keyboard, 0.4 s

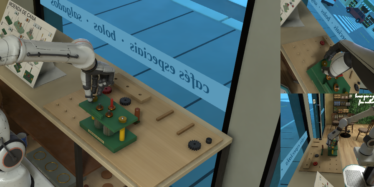R -138 1014 1450, 0 100 -1, 35 1 94, 36, tips 21 38 177, 34 95 178, 9 95 178, -14 57 94, -30 56 84. Base. Camera 1176, 3 57 82, 100 -5 0

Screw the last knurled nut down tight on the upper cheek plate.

> q25
